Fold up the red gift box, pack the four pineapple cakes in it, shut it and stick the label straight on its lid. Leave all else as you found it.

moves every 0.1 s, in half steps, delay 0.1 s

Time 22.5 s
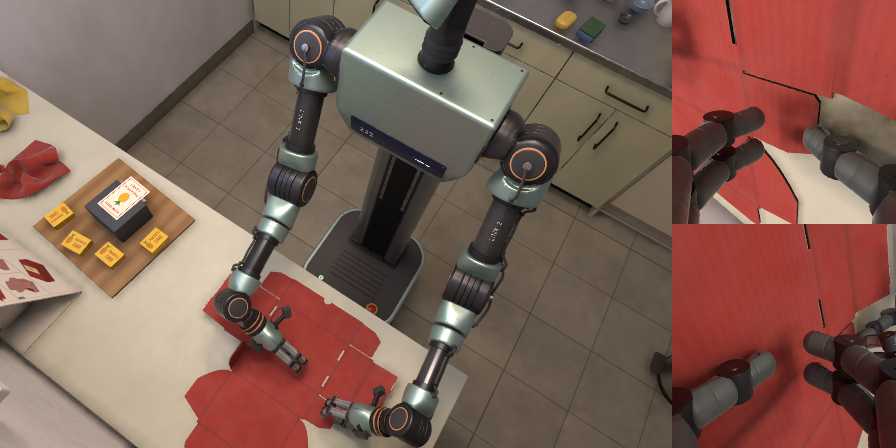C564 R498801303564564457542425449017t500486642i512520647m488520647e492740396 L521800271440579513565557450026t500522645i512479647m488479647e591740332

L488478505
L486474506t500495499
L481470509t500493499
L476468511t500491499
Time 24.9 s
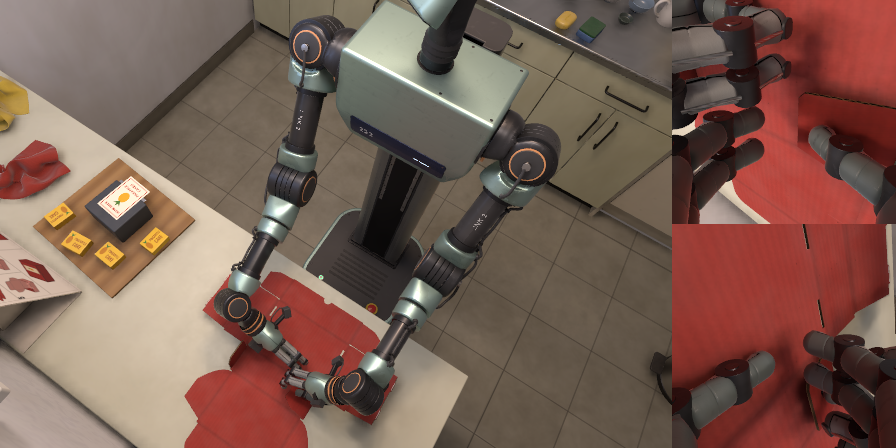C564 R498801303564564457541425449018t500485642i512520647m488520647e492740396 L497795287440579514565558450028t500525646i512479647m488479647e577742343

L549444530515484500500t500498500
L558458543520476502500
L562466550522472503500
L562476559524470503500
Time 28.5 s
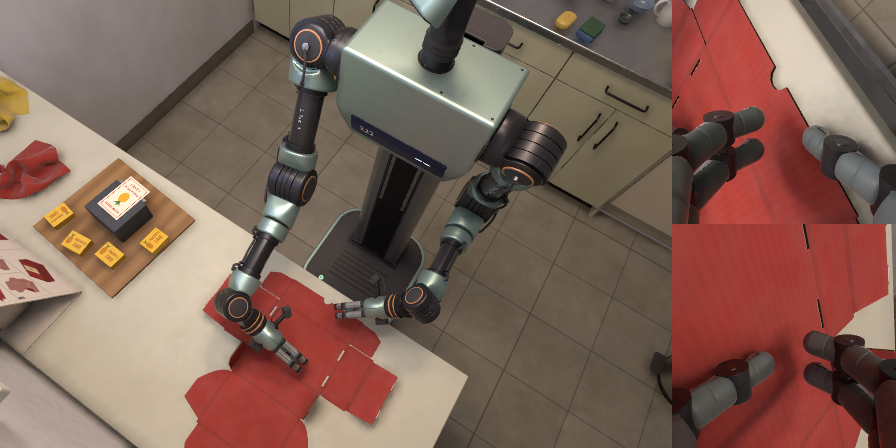C564 R498801303564564457542424450018t500485642i512520647m488520647e492740396 L528800335430571512571565526024t500521645i512479647m488479647e610752395

L491506489
L491504489
L491500489t500502501
L489494488
L489486488t500501501
L489480488
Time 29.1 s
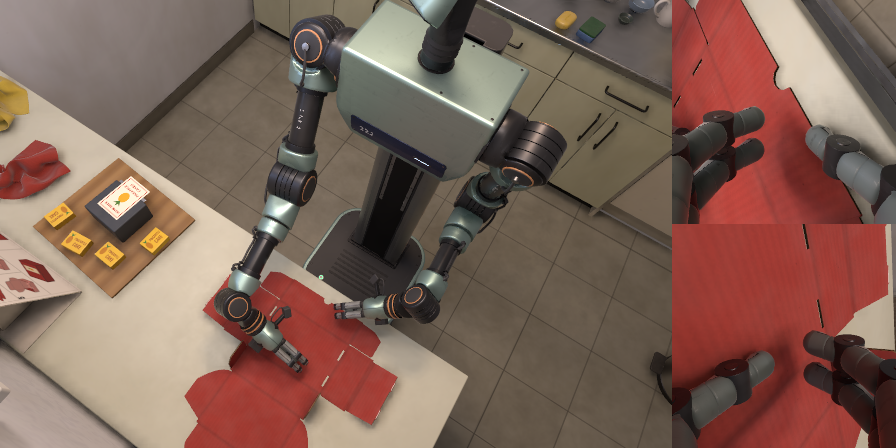C564 R498801303564564457542424450018t500485642i512520647m488520647e492740396 L528800335431571512571565526027t500524646i512479647m488479647e610752395

L490476486t500496500
L488474484t500494499
L486468479t500492498
L482462471t500490497
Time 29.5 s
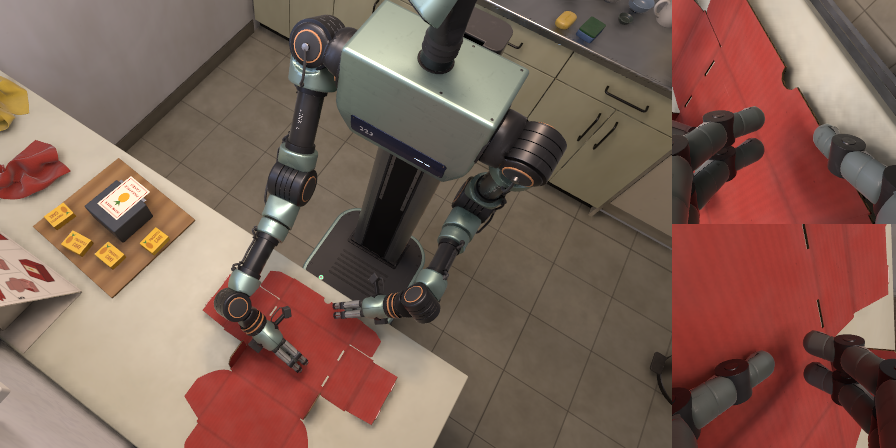C564 R498801303564564457542424450018t500485642i512520647m488520647e492740396 L527795335431571512571565526032t500529648i512479647m488479647e608752394

L478460464t500488497
L478468464t500494498
L478476462t500501500
L478482462
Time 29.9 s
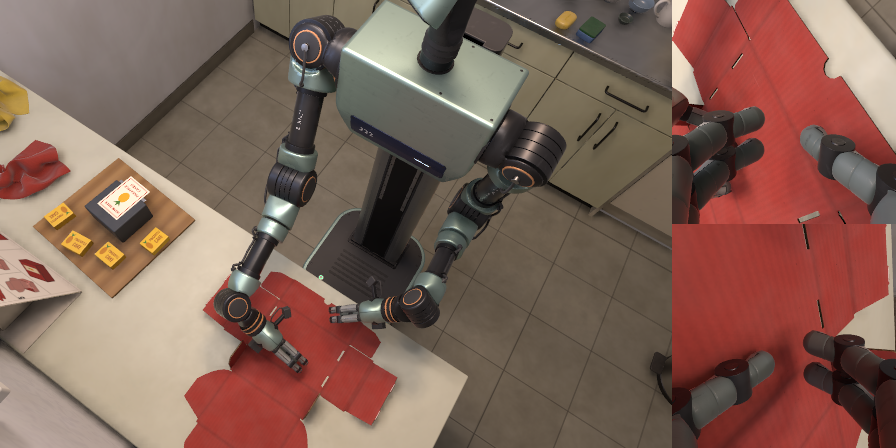C564 R498801303564564457542424449018t500485642i512520647m488520647e492740396 L524788329430571511571566525022t500519645i512479647m488479647e605753389

L477488459
L475496457
L479504454
L485512454
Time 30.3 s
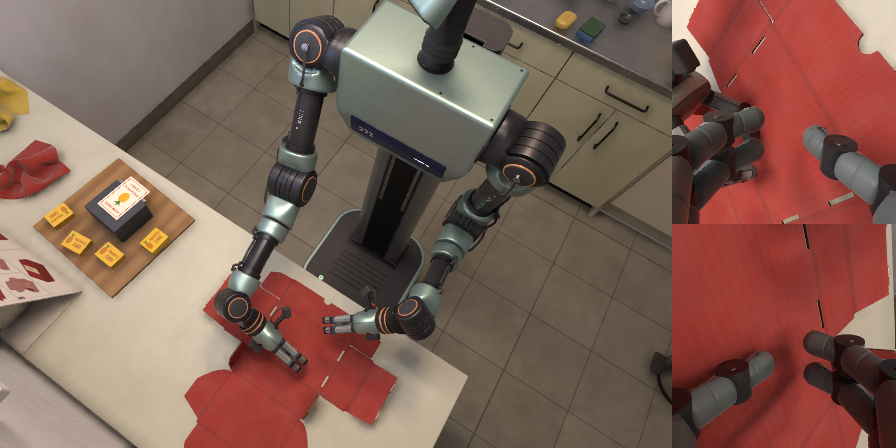C564 R498801303564564457542424449018t500485642i512520647m488520647e492740396 L519785321430571511571566525025t500521645i512479647m488479647e601754381

L489518455
L493522456
L494528456
L495530461
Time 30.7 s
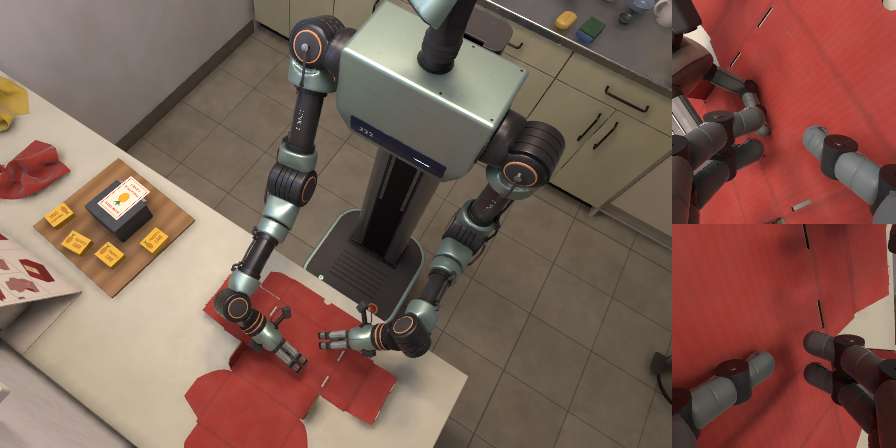C564 R498801303564564457542424449018t500485642i512520647m488520647e492740396 L517788313430571512571566525025t500521645i512479647m488479647e600754372

L493532469
L492526479
L500496494
L507458511
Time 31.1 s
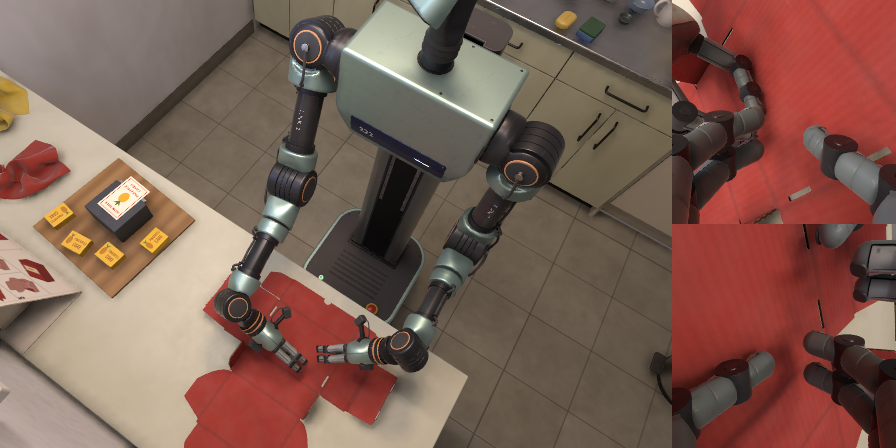C564 R498801303564564457542425449018t500485642i512520647m488520647e492740396 L516793307430571512571566525025t500521645i512479647m488479647e600754366

L513434519
L515430519502498499500
L521444513509490497500
L525464506518480497500
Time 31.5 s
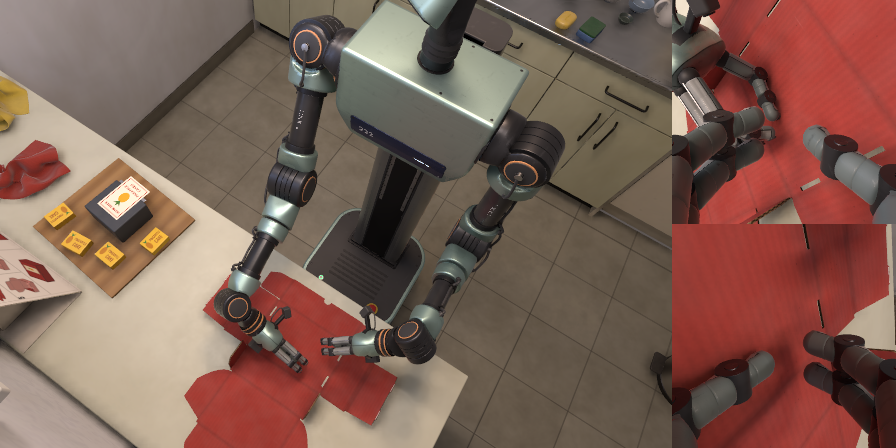C564 R498801303564564457542424449018t500485642i512520647m488520647e492740396 L519782310430571511571566526025t500521645i512479647m488479647e602754369

L530486499525472495500
L531502495527466494500
L530508492529466494500
L530508492529464494500
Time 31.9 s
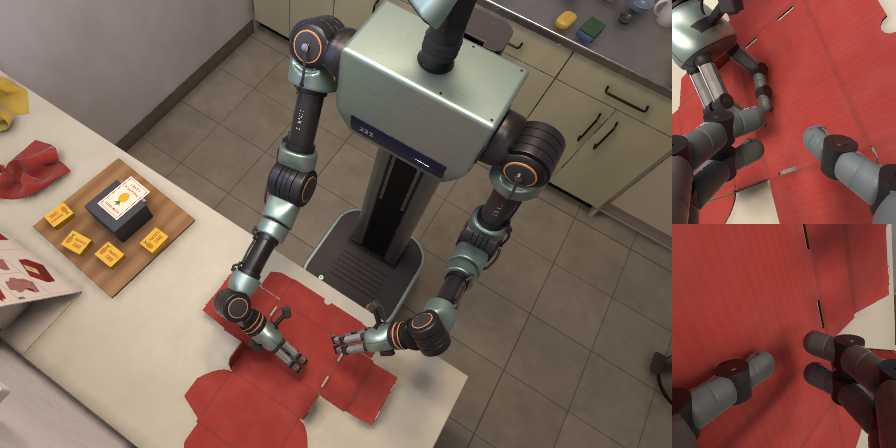C564 R498801303564564457542424449018t500485642i512520647m488520647e492740396 L526777311431572509566558548025t500521645i512479647m488479647e609754369

L531508493528464492500
L530508492528464492500
L530508492529464494500
L531508493529464494500
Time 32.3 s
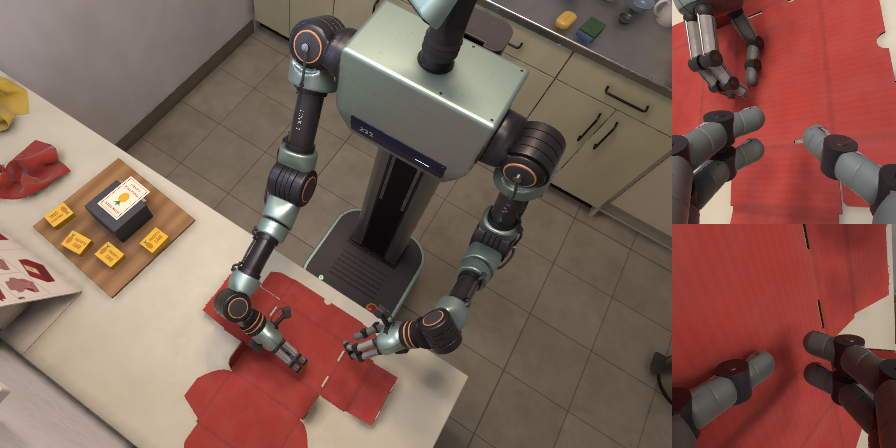C564 R498801303564564457542424449018t500485642i512520647m488520647e492740396 L533778310433574505553543574025t500521645i512479647m488479647e618753369

L531508493528466492500
L530508492528464492500
L530508492529464494500
L530508492529464494500
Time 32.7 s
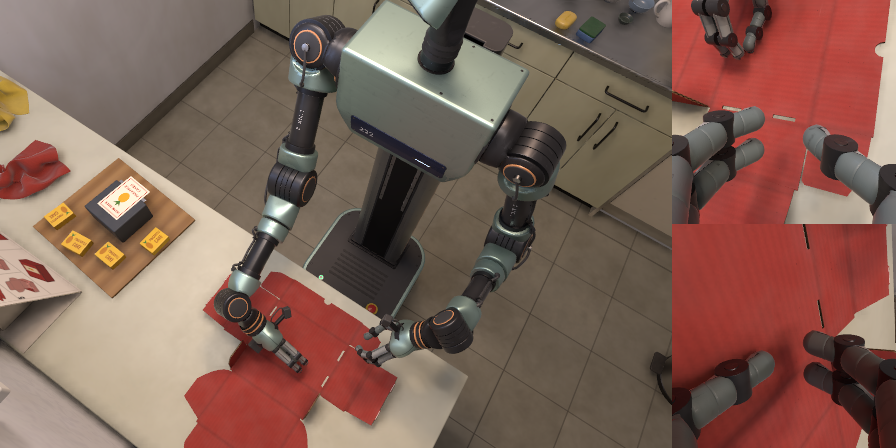C564 R498801303564564457542424449018t500485642i512520647m488520647e492740396 L540779309435576503533524591025t500521645i512479647m488479647e626751367

L530506492528464492500
L527506494525468493500
L516506495518478495500
L504504495
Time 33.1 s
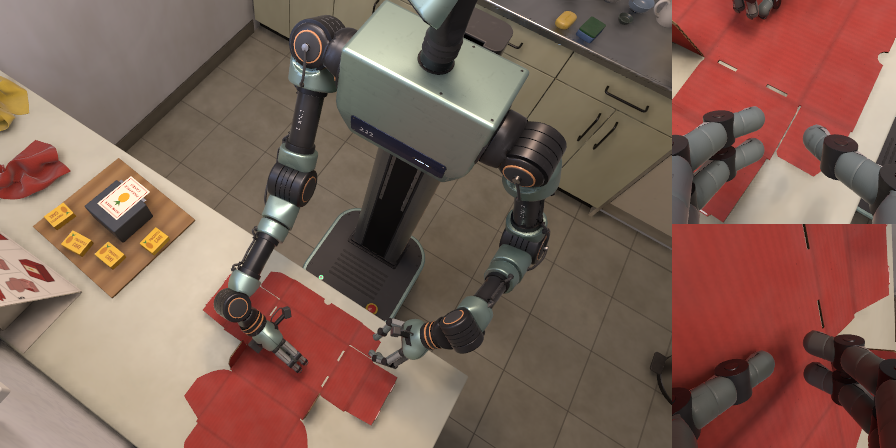C564 R498801303564564457542424449018t500485642i512520647m488520647e492740396 L547780309438578502509504600025t500521645i512479647m488479647e635748365

hold
hold
L491500508491512501500
L487498517482524505500
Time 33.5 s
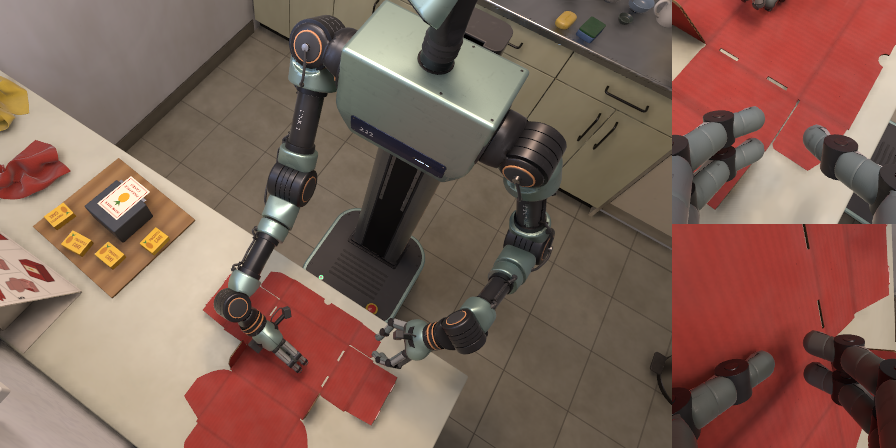C564 R498801303564564457542424449018t500485642i512520647m488520647e492740396 L548781309438579502505501600025t500521645i512479647m488479647e636748365

L485498523477530506500
L485496523477532506500
L485496523477530506500
L484496524477530506500
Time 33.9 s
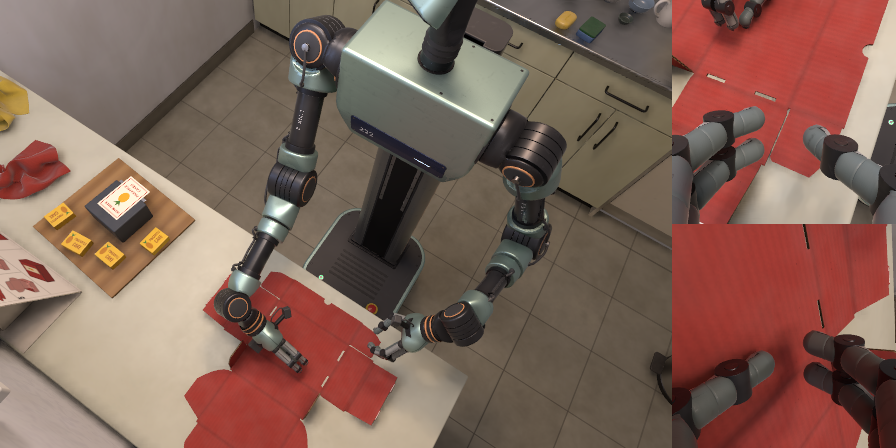C564 R498801303564564457542424449018t500485642i512520647m488520647e492740396 L546780313436577503524516596025t500521645i512479647m488479647e635748369

L484496524475530505500
L483496522475532505500
L485498523478530504500
L485498523478530504500
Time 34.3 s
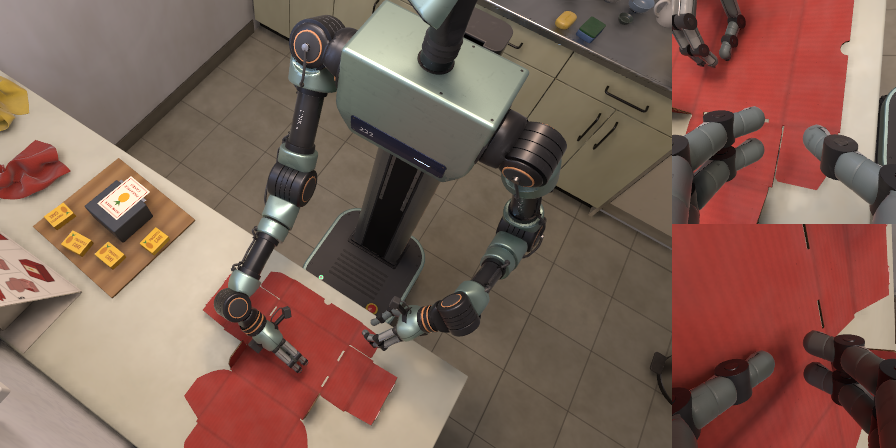C564 R498801303564564457542424449018t500485642i512520647m488520647e492740396 L543778319434575504542533584025t500521645i512479647m488479647e633750375

L485496523477530506500
L485496523477530506500
L485498523479530506500
L485498523477532506500
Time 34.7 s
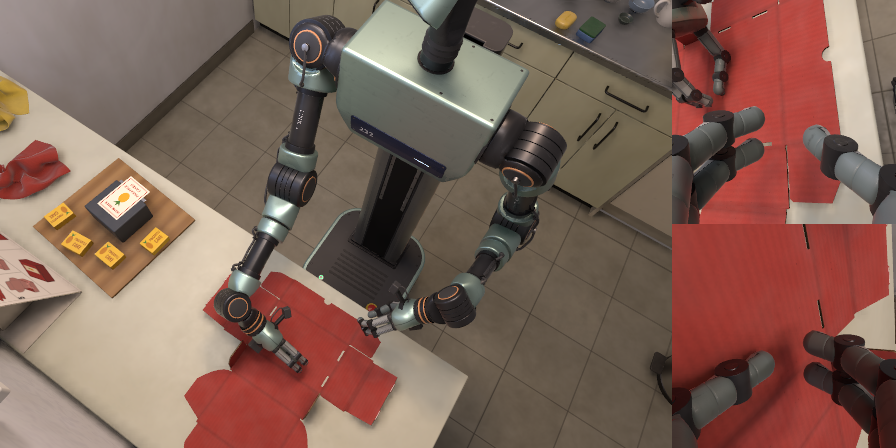C564 R498801303564564457542424449018t500485642i512520647m488520647e492740396 L541777325432573506557548567025t500521645i512479647m488479647e630750380

L485496523477530506500
L485496523478530504500
L483498522478530504500
L481504521480528504500
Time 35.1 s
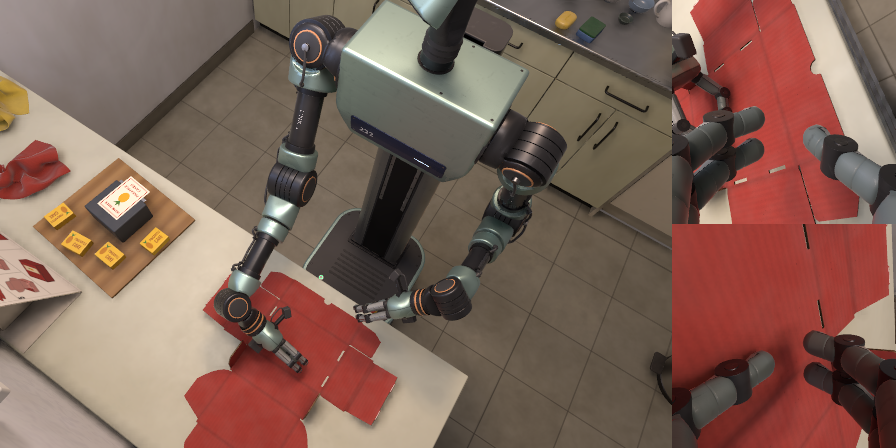C564 R498801303564564457542424449018t500485642i512520647m488520647e492740396 L538776330431571509567560544025t500521645i512479647m488479647e626751386

L474532517484520504500
L465564512491512501500
L459582511498506501500
L462580509
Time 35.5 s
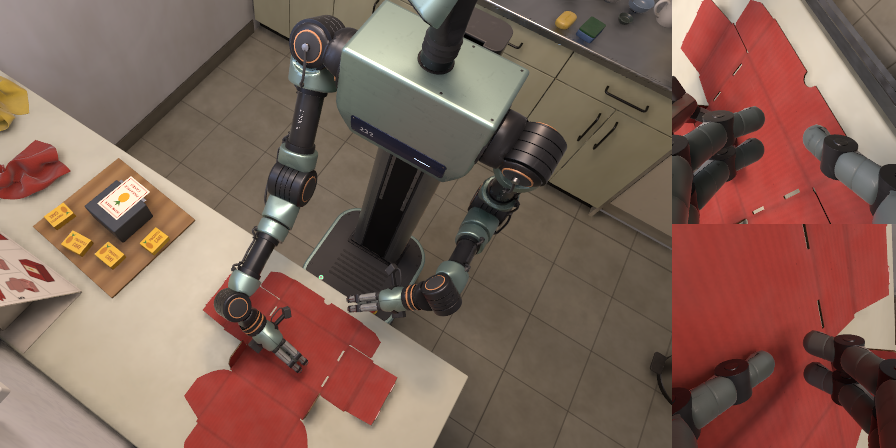C564 R498801303564564457542424449018t500485642i512520647m488520647e492740396 L534782335430571511571566526025t500521645i512479647m488479647e617752393

L476550503
hold
L497504495
hold
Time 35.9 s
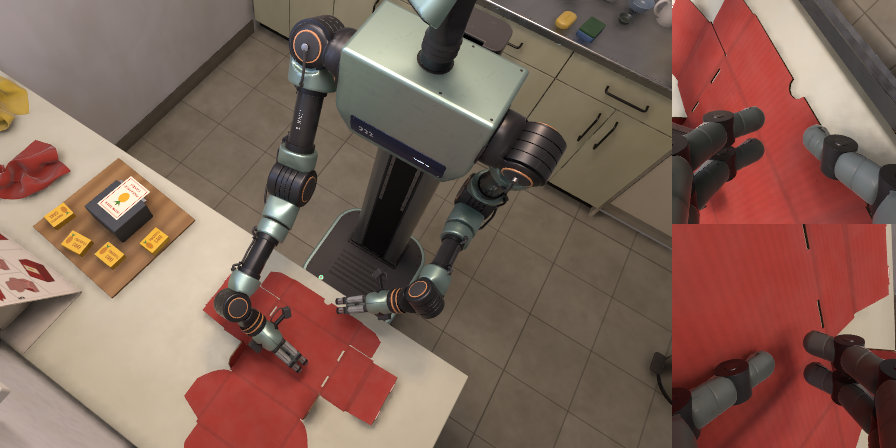C564 R498801303564564457542424449018t500485642i512520647m488520647e492740396 L529793337430570512571566525025t500521645i512479647m488479647e610752397

L499506496
L501522496
L504542495
L504542495
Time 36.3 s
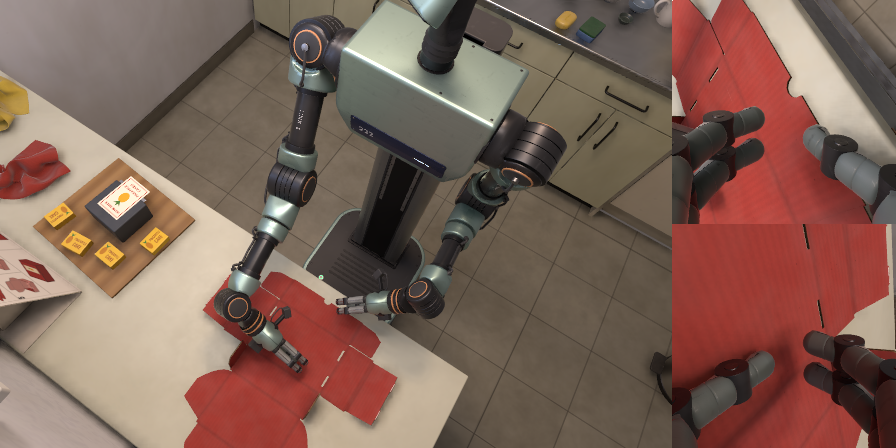C564 R498801303564564457542424449018t500485642i512520647m488520647e492740396 L529795337430570512571566525025t500521645i512479647m488479647e611752397

L498528493
L492512491
L489504488
L488502486
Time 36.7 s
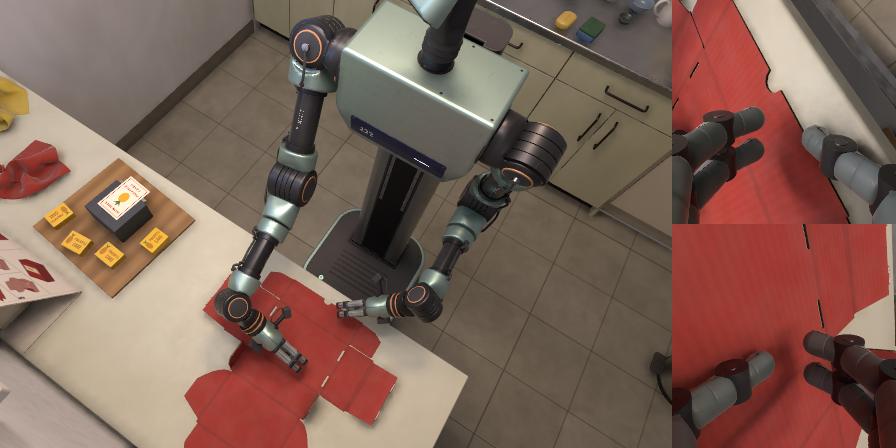C564 R498801303564564457542424449018t500485642i512520647m488520647e492740396 L530800336430570512571566525024t500520645i512479647m488479647e612752395

L488502486t500502501
hold
L491504489
hold
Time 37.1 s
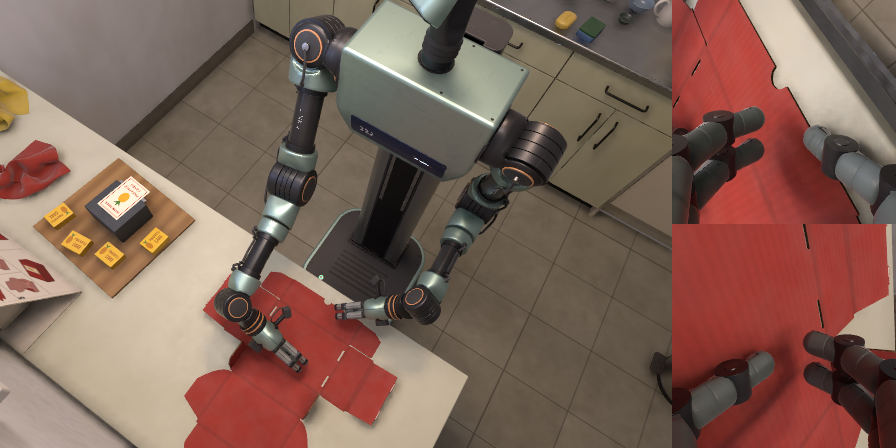C564 R498801303564564457542424450018t500485642i512520647m488520647e492740396 L529800335430571513571566525025t500522645i512479647m488479647e611752394

hold
L490496491
L488488490
L489480488
L489476488t500496499
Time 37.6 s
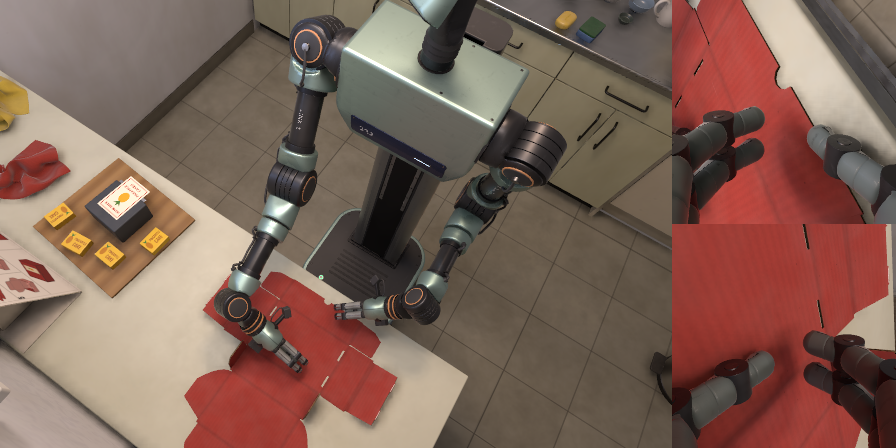C564 R498801303564564457542424450018t500485642i512520647m488520647e492740396 L528799335431571513571565525029t500525647i512479647m488479647e610752394

L488474486
L487472481t500493498
L483468474t500491498
L479464466t500489497
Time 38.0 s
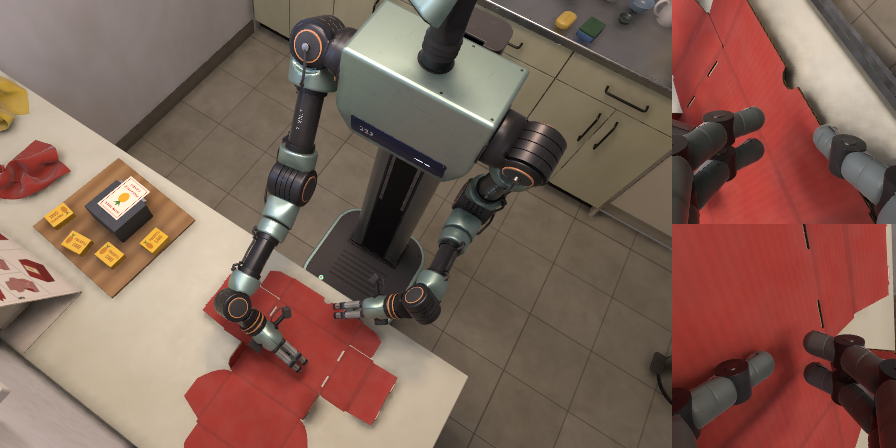C564 R498801303564564457542424450018t500485642i512520647m488520647e492740396 L527794334431571513572565526032t500529647i512479647m488479647e609753393

L474464461t500487497
L472468456t500484496
L467478450t500484496
L466488448t500485497
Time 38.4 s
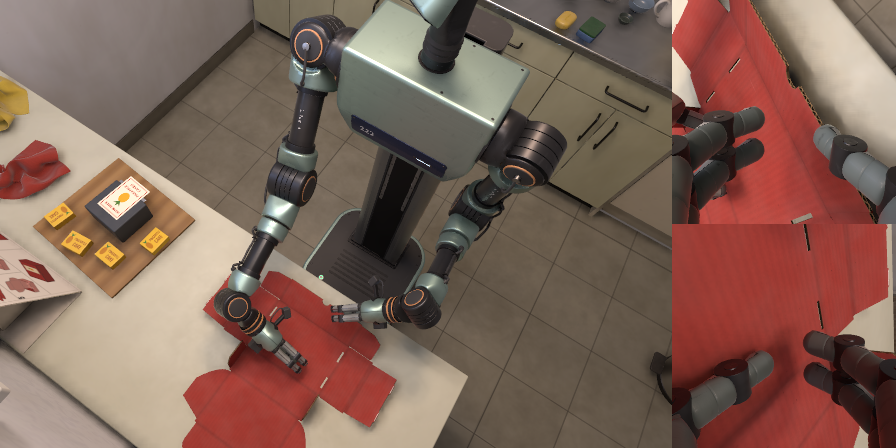C564 R497801303563564456542424450019t500484642i512520647m488520647e492740395 L525787330431571514572564526030t500527646i512479647m488479647e606754388

L467500452t500494499
L475500457t500504502
L484506457t500508502
L488510457
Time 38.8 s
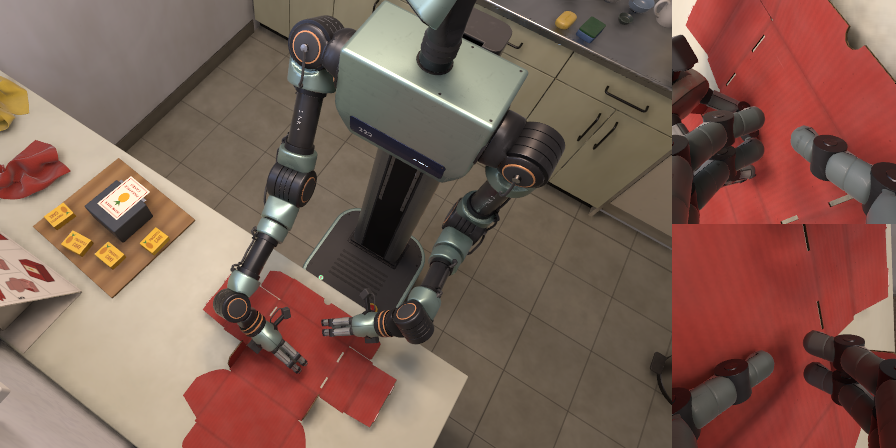C564 R497801303564564457542424450019t500485642i512520647m488520647e492740396 L519785320430571512571566525017t500514643i512479647m488479647e601754379

L490516457
L493522460
L495526461
L497530463
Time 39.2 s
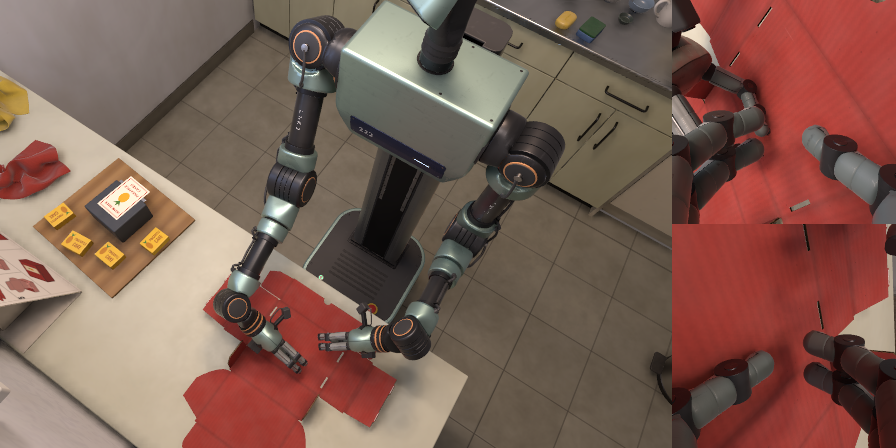C564 R497801303564564457542424450019t500485642i512520647m488520647e492740396 L517788312430570512571566525024t500521645i512479647m488479647e600754371

L494530471
Rt500457505 L494524479
L499494496
L507456511
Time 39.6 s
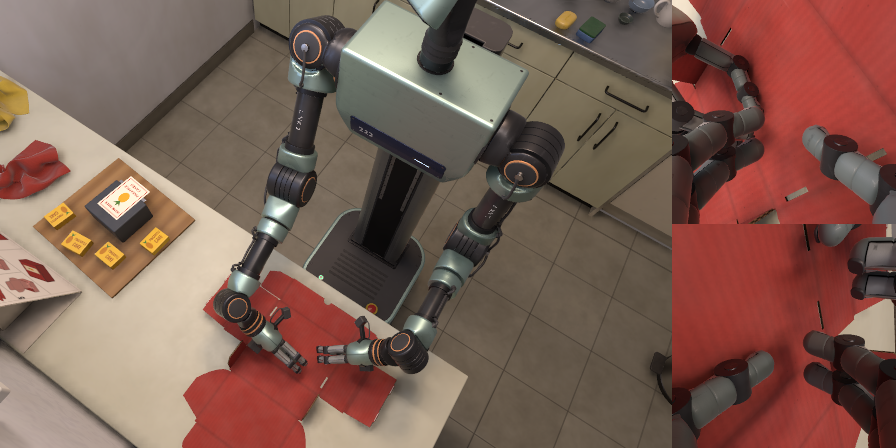C564 R497801303564564457542424450019t500485642i512520647m488520647e492740396 L517794307430570512571566525024t500521645i512479647m488479647e600754366

L513434519
L517430520502498499500
L521444515509490497500
L527464508516480495500
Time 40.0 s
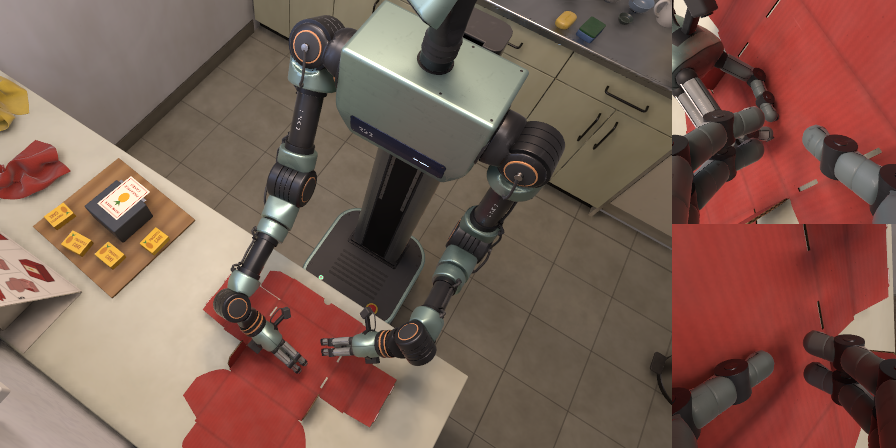C564 R497801303564564457542424450019t500485642i512520647m488520647e492740396 L519782310430571512571566525024t500521645i512479647m488479647e603754368

L530486499523470494500
L531500495527466494500
L531506493529464494500
L531508493529464494500
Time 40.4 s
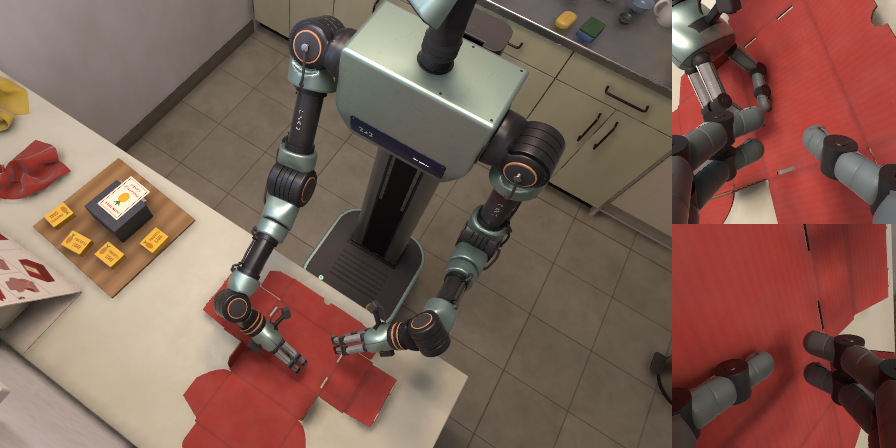C564 R497801303564564457542424450019t500485642i512520647m488520647e492740396 L526777311431572509566558548024t500521645i512479647m488479647e609754369

L531510493530464492500
L531508493530464492500
L531506495527466494500
L531506495527464494500
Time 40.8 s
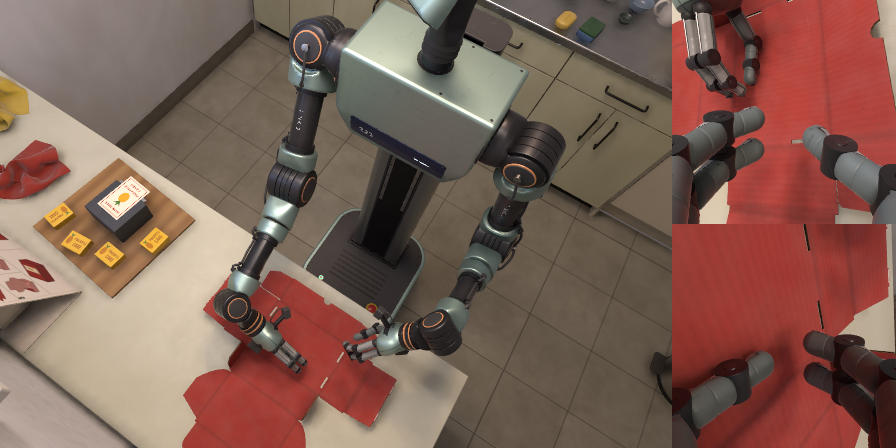C564 R497801303564564457542424450019t500485642i512520647m488520647e492740396 L533778310433574506553542574024t500521645i512479647m488479647e618753368

L530508492527464494500
L531508493530464492500
L531506493530464492500
L530506492528464492500
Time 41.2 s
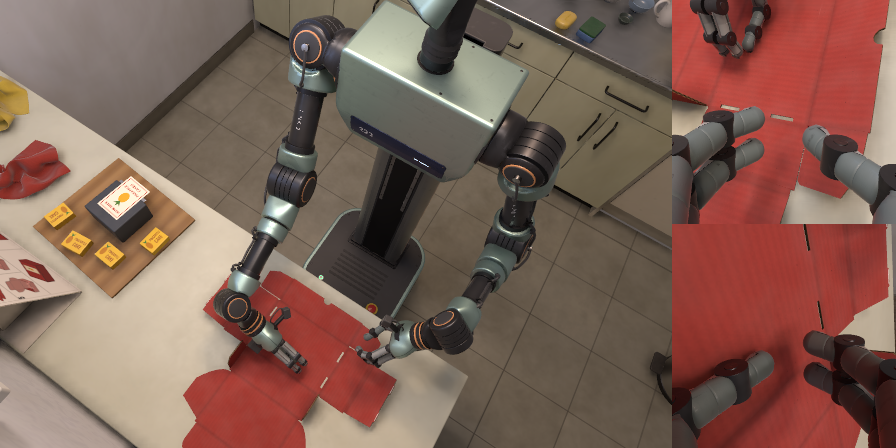C564 R497801303564564457542424450019t500485642i512520647m488520647e492740396 L540780309435576504533524591024t500521645i512479647m488479647e627751367

L530508492527464494500
L527508494527466494500
L516504495518480495500
L506502495507492498500
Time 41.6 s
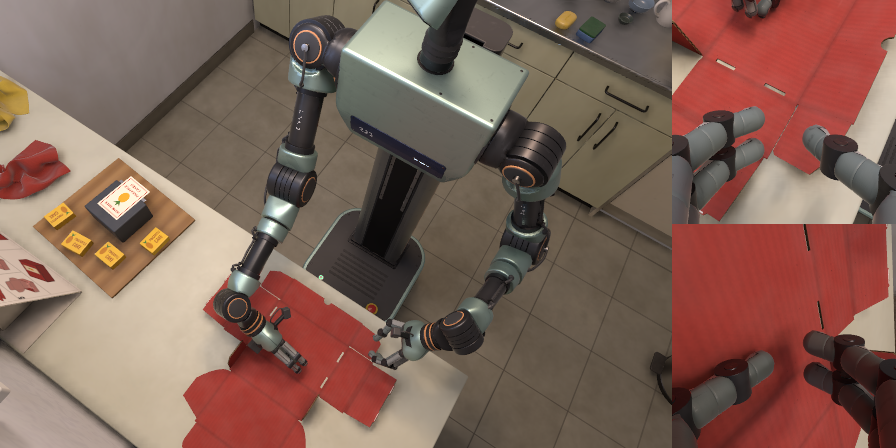C564 R497801303564564457542424450019t500485642i512520647m488520647e492740396 L547781308438578503509504600024t500521645i512479647m488479647e634748365

hold
L496502499
hold
hold
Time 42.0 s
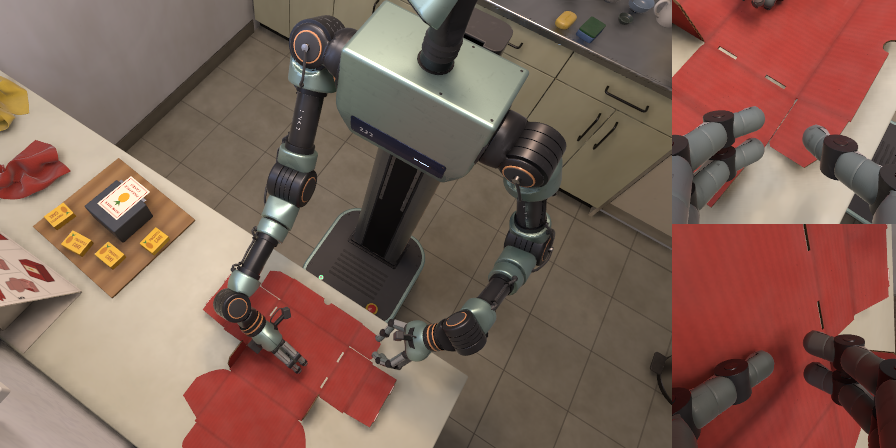C564 R497801303564564457542424450019t500485642i512520647m488520647e492740396 L548781308438579503505501600024t500521645i512479647m488479647e636747365

hold
L496502499
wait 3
L493498508491512501500
L488496519482524505500
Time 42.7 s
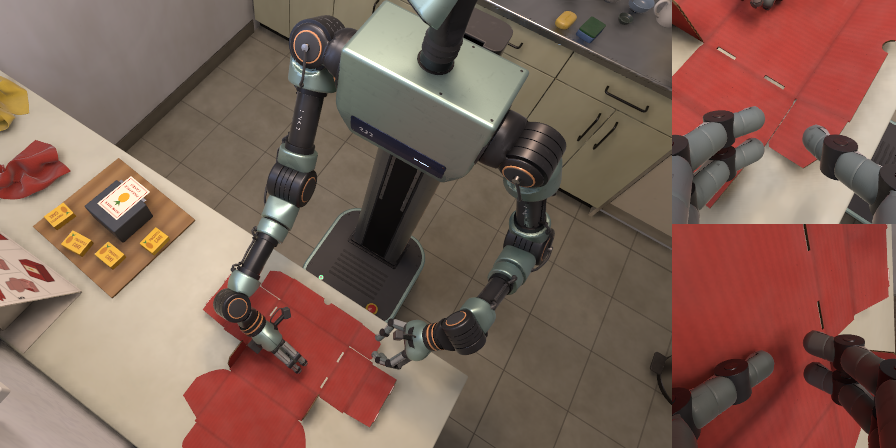C564 R497801303564564457542424450019t500485642i512520647m488520647e492740396 L548781308438579503506501600024t500521645i512479647m488479647e636748365

L484496524475532505500
L485496523475532505500
L485496523477532506500
L486496525477532506500
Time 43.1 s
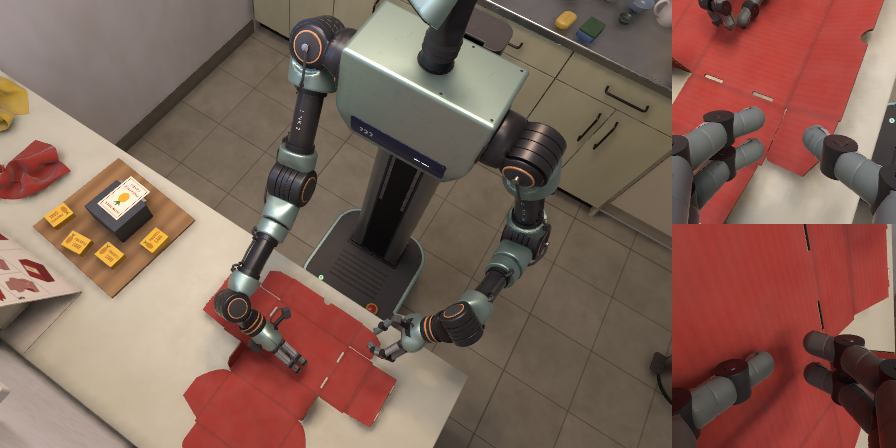C564 R497801303564564457542424450019t500485642i512520647m488520647e492740396 L546780313436577503525517595024t500521645i512479647m488479647e635749369

L486496525477532506500
L485496523477530506500
L485496523477530506500
L485496523477532506500
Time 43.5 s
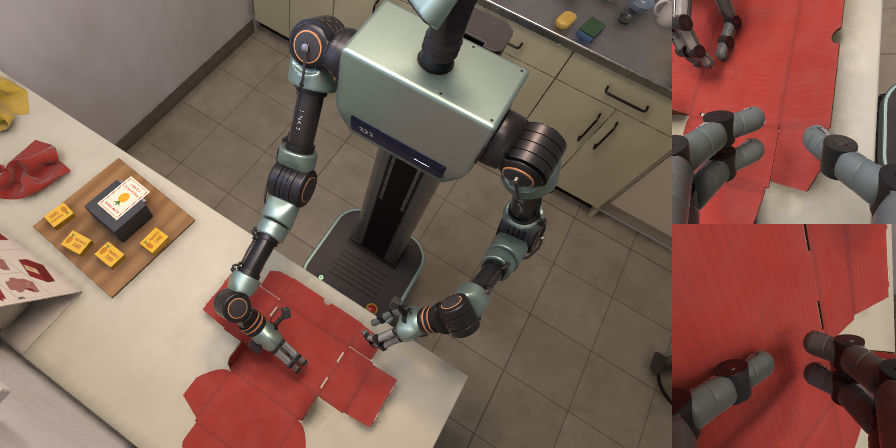C564 R497801303564564457542424450019t500485642i512520647m488520647e492740396 L543779319434575505544533583024t500521645i512479647m488479647e633749374

L485496523475532505500
L485496523475532507500
L485496523477532506500
L484496524477532506500
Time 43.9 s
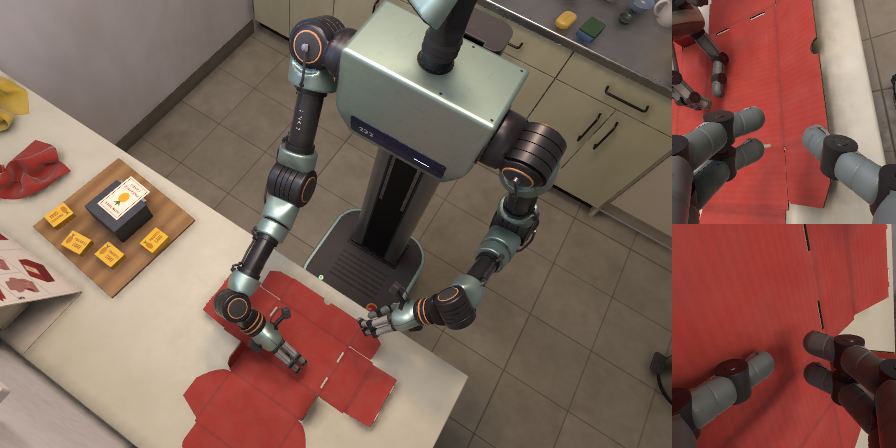C564 R497801303564564457542424450019t500485642i512520647m488520647e492740396 L541777324432573507559549564024t500521645i512479647m488479647e630750379

L485496523477530506500
L485496523477530506500
L485494523477532506500
L485496521477530506500
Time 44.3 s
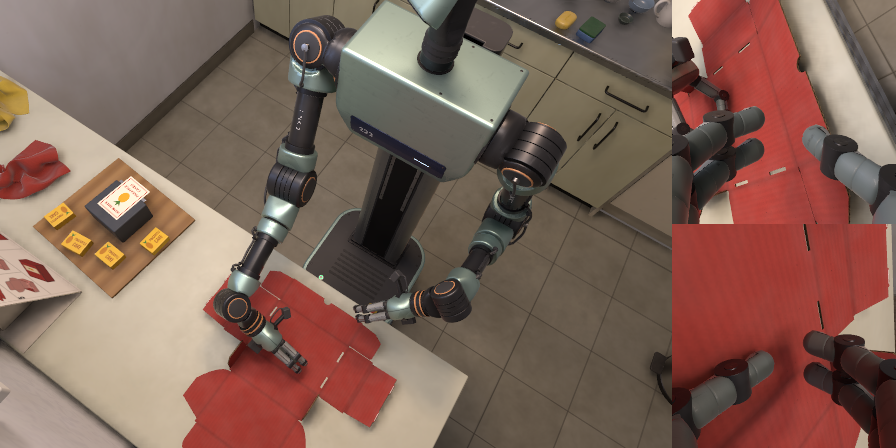C564 R497801303564564457542424450019t500485642i512520647m488520647e492740396 L538776330431571510568561541024t500521645i512479647m488479647e626751385

L490498512487518502500
L495500503496508501500
hold
hold
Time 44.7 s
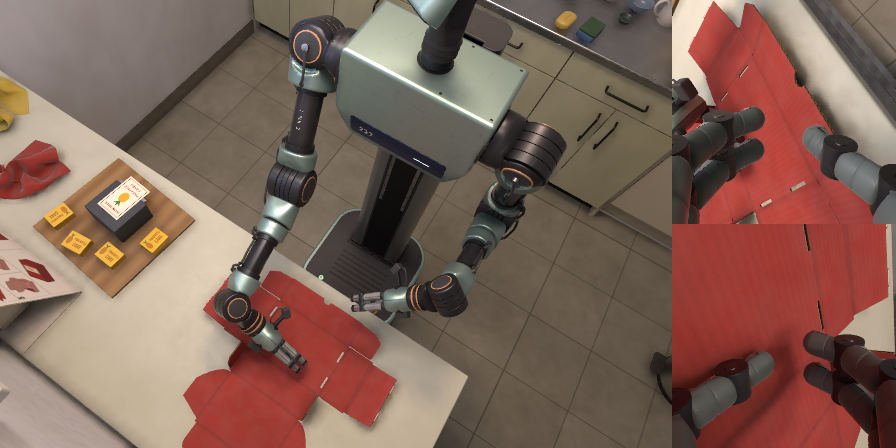C564 R497801303564564457542424450019t500485642i512520647m488520647e492740396 L537775333431571513571566524024t500521645i512479647m488479647e622752388

hold
L497502497
L491518501
L483548509
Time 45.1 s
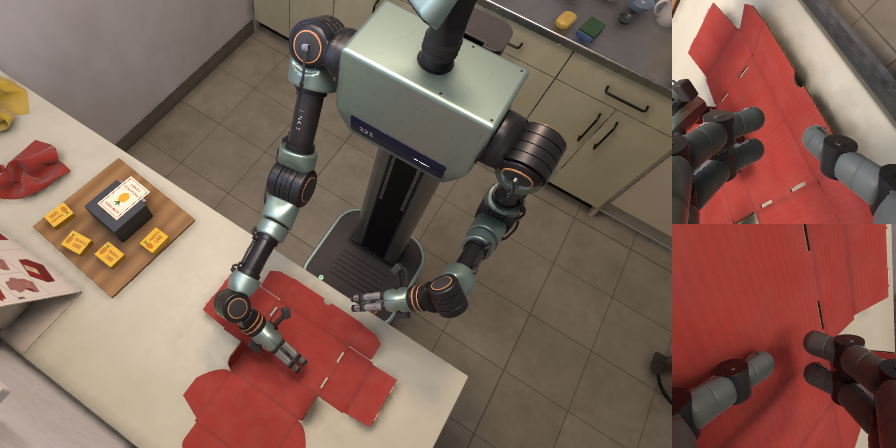C564 R497801303564564457542424450019t500485642i512520647m488520647e492740396 L537776333430571513571566523024t500521645i512479647m488479647e623752388

L476570518502498499500
L473576519
L473574515
L473568506
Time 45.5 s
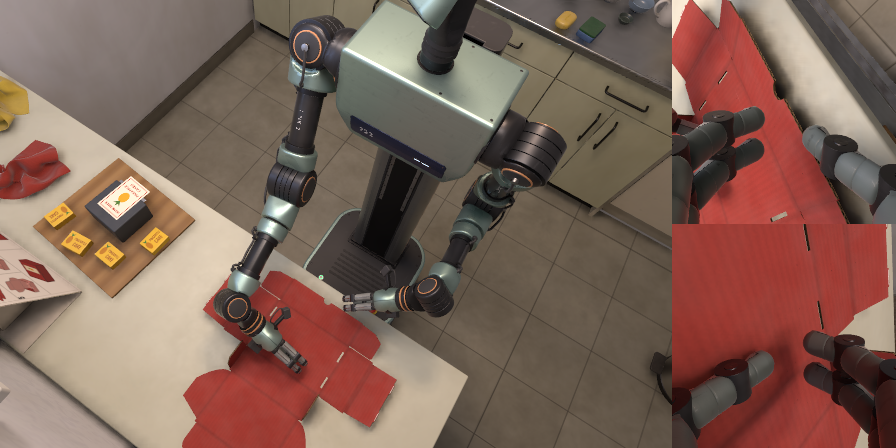C564 R497801303564564457542424450019t500485642i512520647m488520647e492740396 L532789337431571513571565525024t500521645i512479647m488479647e615752395

L473554492
L474536475
L475512465
L478492468
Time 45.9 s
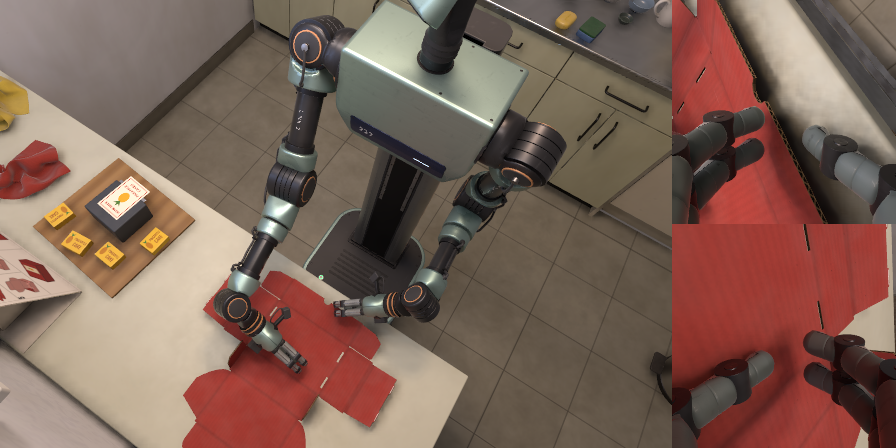C564 R497801303564564457542424450019t500485642i512520647m488520647e492740396 L527799335431571513571565525024t500521645i512479647m488479647e609752396

L483478474
L484468476
L483464474
L480464471t500499500
